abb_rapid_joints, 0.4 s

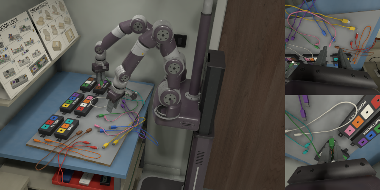R joints -6 37 10 86 -1 46 53, 519 -148 140, 1 -2 -100, 73 68 0, 15. L joints 11 -1 12 139 27 19 -55, 343 209 194, 25 -10 -96, 35 94 -1, 36. Torso joints 752. Base. Camera -19 1512 1074, 14 -85 -51, -98 -19 6
T_ROB_R: MoveAbsJ [-5.5,37.4,9.6,86.5,-1.4,45.9,53.3], vmax, fine, tool0;
T_ROB_R: g_MoveTo 15.0;
T_ROB_L: MoveAbsJ [10.7,-1.2,11.8,138.6,26.8,19.2,-55.4], vmax, fine, tool0;
T_ROB_L: g_MoveTo 35.7;
Set_torso [752.1];
Set_base [0.0,0.0,0.0];

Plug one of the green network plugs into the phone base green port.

T_ROB_R: MoveAbsJ [-4.3,39.0,9.3,83.5,-10.7,39.8,44.8], vmax, fine, tool0;
T_ROB_R: g_MoveTo 9.9;
T_ROB_L: MoveAbsJ [14.9,-1.1,8.1,140.3,12.8,19.4,-29.3], vmax, fine, tool0;
Set_torso [749.3];
Set_base [0.1,0.0,0.0];
